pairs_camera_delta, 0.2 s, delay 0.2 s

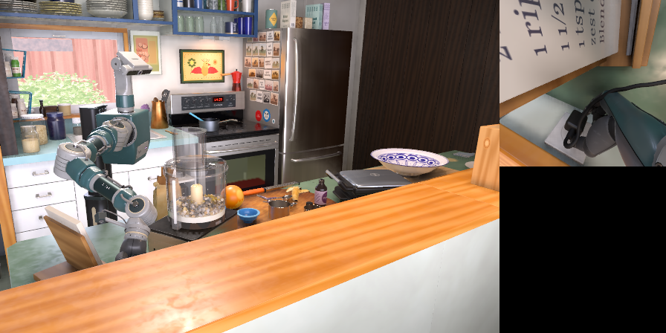R -315 290 934, 8 38 -92, -19 91 36, 21, tips 17 23 124, 14 71 126, 6 45 63, -10 43 56, -22 42 50. Base. Camera 612, 1 -96 -27

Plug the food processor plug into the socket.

position x=-5 y=-1 z=-5 rotation rx=+0.4 ry=-1.1 rz=+0.1 grip=-14 thumb thumb_x=+0 thumb_y=+29 thumb_z=-9 index index_x=+5 index_y=-32 index_z=-11 middle middle_x=+0 middle_y=+0 middle_z=+0 ring ring_x=+0 ring_y=+0 ring_z=+0 little little_x=+0 little_y=+0 little_z=+0
